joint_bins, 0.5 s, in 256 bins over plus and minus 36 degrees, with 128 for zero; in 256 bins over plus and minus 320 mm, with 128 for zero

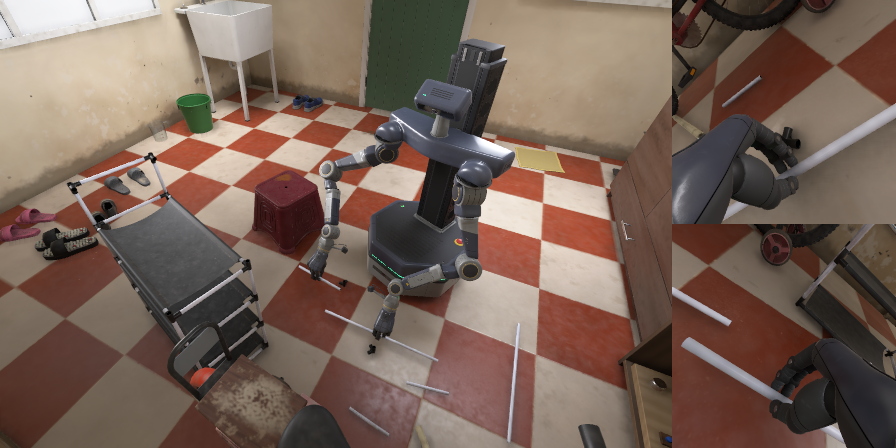R joints 49 57 -125 73 11 -26 72, 507 -186 106, 3 1 -100, 97 24 3, 7, tips 15 33 124, 23 56 125, 7 56 125, -10 42 56, -22 41 51. L joints 52 28 -105 65 -14 -50 88, 478 196 48, 3 1 -100, -92 -39 -3, 7, tips 14 -33 125, 24 -55 125, 6 -55 125, -10 -42 57, -22 -41 51. Torso joints 25. Base. Camera 1133 645 1392, -49 -56 -67, -76 65 1

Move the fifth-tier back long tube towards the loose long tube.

128 128 128 128 128 128 128 0 128 128 128 128 128 128 128 128 128 128 128 128 128 128 128 148 141 117 175 147 97 108 0 128 128 128 128 128 128 128 128 128 128 128 128 128 128 128 128 128 128 128
